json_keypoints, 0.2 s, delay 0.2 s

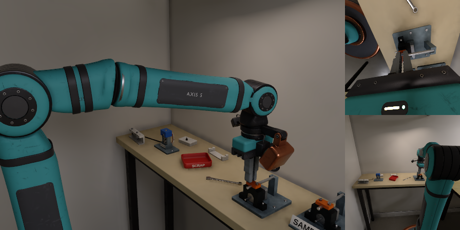R 315 -426 86, 0 0 -100, 68 -74 0, 6. Camera -504 -324 526, 94 13 -31, 13 -99 -1
{"arm": {"points": [315.3, -425.5, 206.4, 306.3, -416.1, 86.4, 323.9, -435.4, 86.4]}}

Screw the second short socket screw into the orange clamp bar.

{"arm": {"points": [315.0, -425.1, 206.1, 300.8, -410.1, 86.2, 328.6, -440.4, 86.1]}}
